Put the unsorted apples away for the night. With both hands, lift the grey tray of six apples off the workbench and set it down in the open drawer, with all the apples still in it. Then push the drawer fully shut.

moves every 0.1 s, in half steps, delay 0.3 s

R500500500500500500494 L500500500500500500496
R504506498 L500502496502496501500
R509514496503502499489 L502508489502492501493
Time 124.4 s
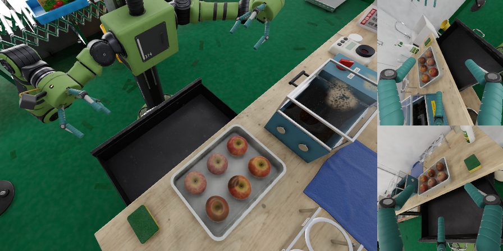C562 R431600307573546450437519425102e355634341 L538595381437546437444529577102e559620461

R523532493505506499500 L505516475505482503500
R535548488510510499490 L507526460507474504496
R544564484512512500500 L509534449509464508500
R551572481513514498492 L510538443511460509496
R553570477515516497500 L511540442511456509500
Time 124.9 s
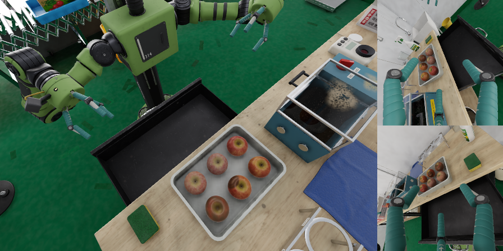C562 R434604306572547449435521427080e355636341 L538597377442547433437526573090e559621462

R552562475515516497497 L511540442511456509496
R551550467518518497500e502460489 L511542442512456507500
R550538462520520498497e519464476 L511542442512456507495
R547528456521524496500e547484463 L512540440512456507500
R547522451521524496500e573508455 L512540440511456509496
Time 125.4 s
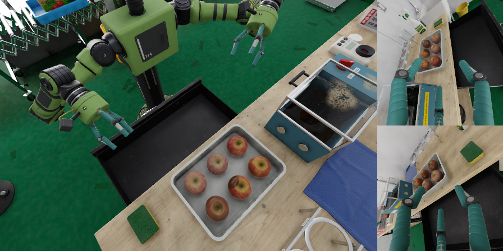C562 R444617302567552447428529437069e355636341 L540604366460550423418517554082e559622462

R551522453523524497500 L509540441511456509500
R551522453523524497495 L511540442511456509496
R551522456523524497500 L511540442512456507500
R550522455521524496497 L511540442510456506496
R550522455521524496500 L510540443510456506500
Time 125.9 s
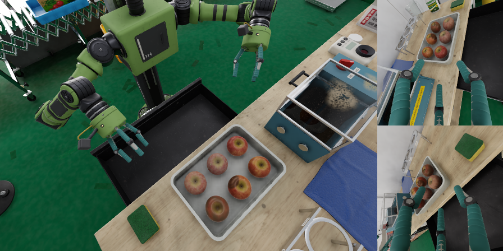C562 R456624291559560445419540457061e370635331 L542614352485556419403507523069e558621456

R550522455521524496497 L510540443509456508495
R550522455523524497500 L512540444511456509500
R550522455523524497500 L512540444511456509496
R550524455522524499500 L510542443512454507500
R550524455522524499495 L510542443512456507496
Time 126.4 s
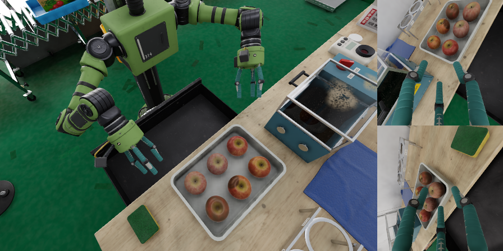C562 R466629281551567446415548480055e387637326 L545623340507563422400501491060e556619444

R550524455521524496500 L509542445512456507500
R550522455521524496497 L511542446511456509496
R550522455521522496500 L508540447511456509500
R549520457521522496500 L508538447512458507500
R540518463517518498500 L507532456509464505500
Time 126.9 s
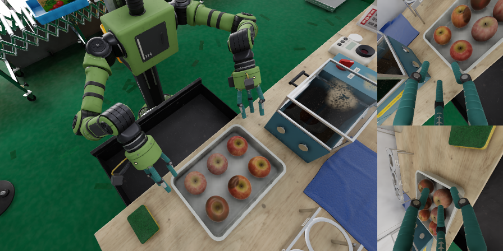C562 R477634271543575450414551503047e404635324 L547632327527571434409497459048e548618428

R530514473513514498500 L505524468507474504500
R518508485507510500500 L503514483503484502500
L500506493502492501500
hold
hold
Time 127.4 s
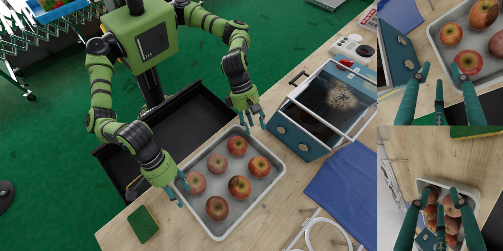C562 R485638264538581455416551520047e416630324 L548638319538576447421497438048e538616415

hold
R503510495 L506508494
R509520489 L512520488
R518540478 L519538476
R526554471 L524552467
R528560468 L528558463
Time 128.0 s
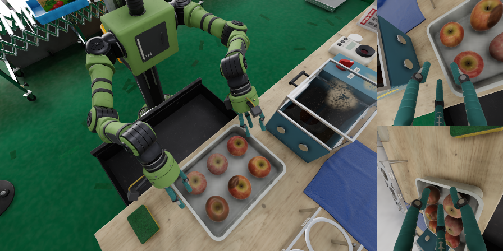C562 R485638263538581454417551521047e417630324 L548639318539576448422497437048e537616414

R527558469 L527556465
R524554470 L526550467
R522548474 L523546469
R518538478 L517536475
R514526485 L513526482
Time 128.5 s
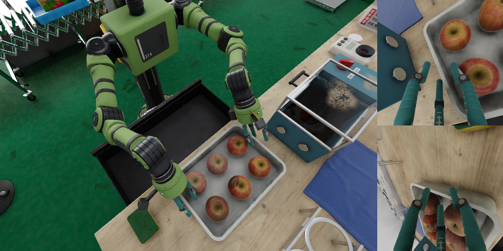C562 R491650257537581455416550522047e422632326 L554650311539576448422497437048e532620409

R508514491 L508514491
R504506498
hold
R500500500498498499460 L500500500500500500460
R500500500500498500460 L500500500500500500460
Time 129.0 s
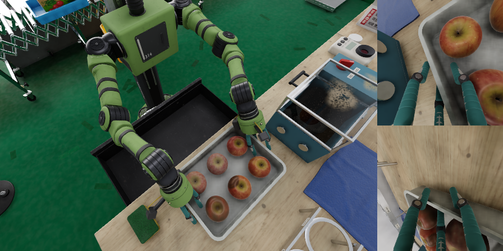C562 R494656253537581455416551521047e426632327 L557656307539576448422497437048e528622406

R500500500500500500460 L500500500500500500460
R500500500500500500472 L500500500500500500469
hold
hold
hold
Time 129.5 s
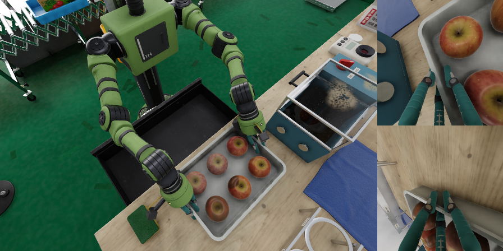C562 R494657253538581455416551521008e426632327 L557656307539576448422497437009e528622406

R500494504 L495496501
R497486505 L494486503
R494470510 L489472507
R490456513 L486458513
R491450516 L486450513
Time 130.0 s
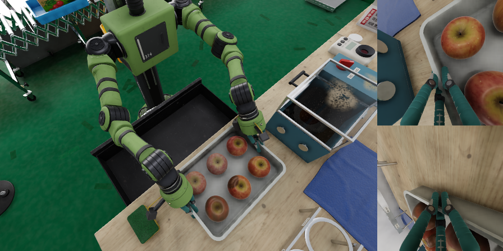C562 R494657253538581455416551521008e425632327 L557656307540576449423498436008e528622406

R492456514 L486454513
R494468510 L488466509
hold
hold
hold
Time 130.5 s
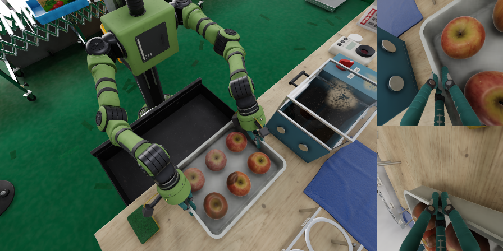C562 R492650255538581455416550521008e423630326 L555650309540576449423499436008e530619407

hold
R493488512 L487488511
R482488522 L479488520
R465490540 L460490537
R449488556 L444488553
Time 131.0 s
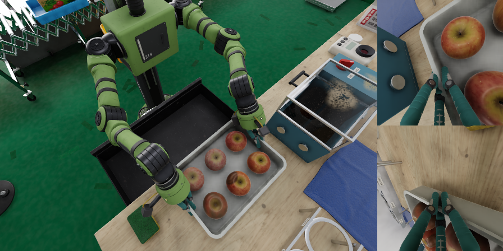C562 R492650255538581455416550521008e423630326 L555650309540576449423499436008e530619407

R433488572 L429488570
R425488581e414548501 L420488578
R420490585e411544506 L417490583
R420490585 L416490585
R420490585500500500500 L414490584
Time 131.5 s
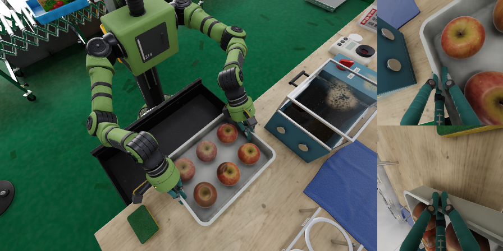C562 R481649266538581455416551521008e408639325 L545649320541576449423498436008e539621415

R420490585 L414490584
R420490585 L414490584
R420490585 L417490583
R420492585 L417490583e509490512
R420492585 L415492582e510466511
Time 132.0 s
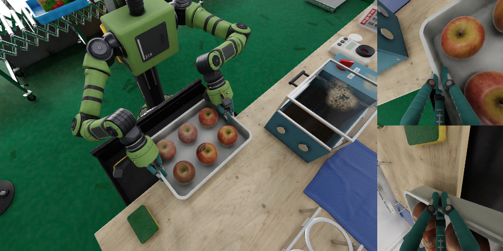C562 R464649284538581455416551521008e389644327 L528648337541576449423499436008e544623422

R424496583 L419496580e505446507
R428502576 L423502576e501438505
R442524563 L436522562e501444505
R458544547 L452544546e501470503
R477572528 L470572527e502508501
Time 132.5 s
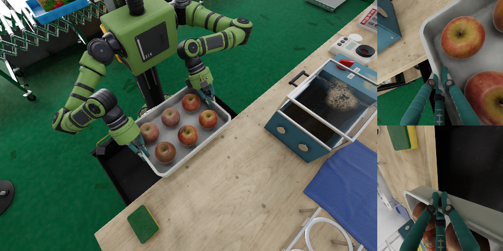C562 R448649301538581455417551521008e370643334 L512649354540576449423499436008e545616423

R489590515e456520539 L484592512e503542499
R497604505 L494602503
R499606502 L496606500
R501608503 L495606501
R499604502 L495604501e496560502
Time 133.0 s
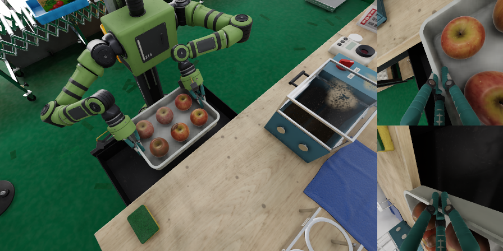C562 R443665307538581455416551521008e357645343 L506664360540576449423499436008e545618422

R499596502 L496596500e495556504
R499584502 L496584500e495546504
R501564503 L495564501
R501546503 L495546501
R499528502 L495528501
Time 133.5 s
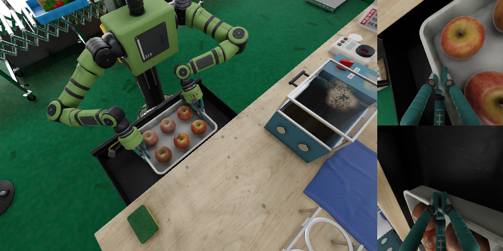C562 R443687307538581455416551521008e355654350 L506687360540576450423499436008e544631422

R499514502 L496514500
R499504502 L496504500
hold
hold
hold
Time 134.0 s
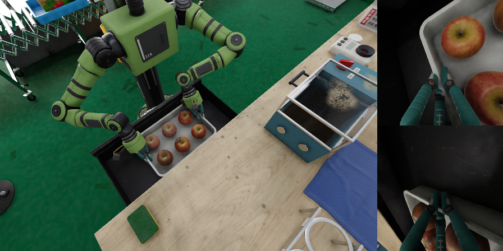C562 R443695307538581455416551521008e355658353 L506694360540576450423499436008e543635423

R502498501500500500530 L496498500496502502530
hold
R502500501
hold
hold
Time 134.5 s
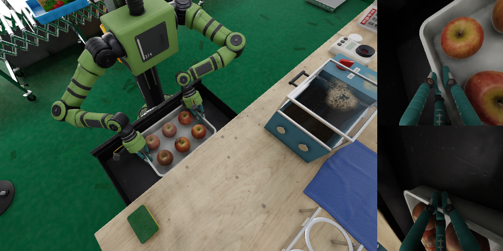C562 R443694307538581455417551521027e355658353 L506694360540576448422497437034e543635423

hold
R497492501 L499496502
R494480506 L497484505
R488456512 L491464511
R481428521 L483440520
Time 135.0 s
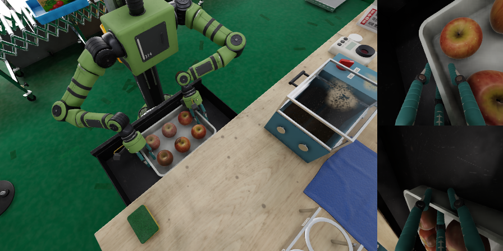C562 R443694307538581455417551521038e355658353 L506694360539576448422497437038e543636423

R471406525502502497495 L479420527e502458492
R461398523506502494500 L477408531e502444489
R448404518516502488485 L480400526e502430489
R433414512523504484500e473518547 L484394519e499422490
R418428517528504479494 L491390511503500499516
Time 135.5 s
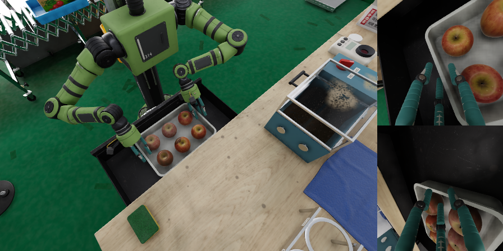C562 R438680311539581455418552522033e350650352 L503682364539576448422496437038e544629422

R405444532528506479500 L495392504e496396502
R397458553525506480500 L499402502500500500531e495398509
R393470572523504484500 L500424500
R396484583523504484497e478538612 L499452502
R404502585529506482500e472518620
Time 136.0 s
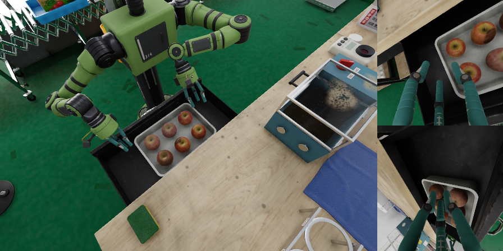C562 R421665316549581468426558534018e346659366 L501659367539576448422497437067e544610422

R415520582533506482500e468502627
R425536577537508480500e482506622
R442556563534508481500e503516610
R460576544527506481500 L500500500
R484588519518504485500
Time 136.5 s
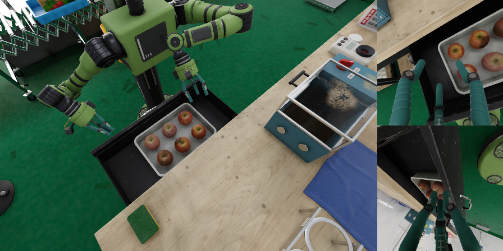C562 R403664332558579481434559547015e342664386 L501653367539576448422497437070e543605423

R505592496507502488500
R524580475502500489500
R536558458499500490500
R550536441498504492500
R561522427496512491500
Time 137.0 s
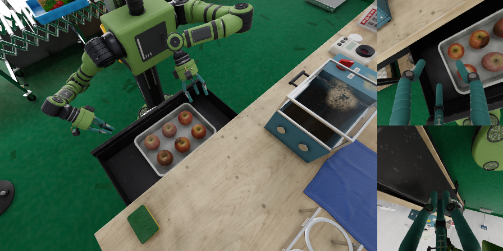C562 R399682338568573490444559558015e347671405 L501653367539576448422497437070e543605423

R581518413495518488500
R604518394493522484500 L507504495502500501500
R612520380493526484500
R608520378494528483500
R604518382493530484500e571540435
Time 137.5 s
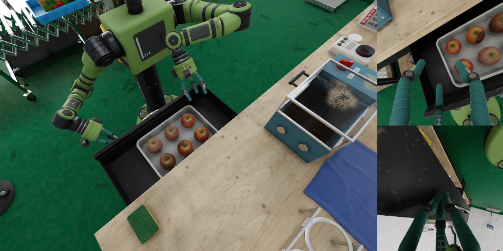C562 R410687324572567483454565560012e352676395 L500652368539575447422497437070e543605423

R602516386493530484500
R601518383493530484500
R602520381494530483500
R600522380494530483500
R599522382494530483500
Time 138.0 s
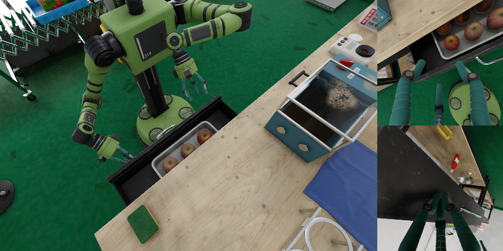C562 R430689301575556465475573563013e366684381 L500652368539576448422497437070e543605423

R598520384493528484500
R594520386495526485500
R583520398495522488500
R569518413498518492500 L502504492
R553514434
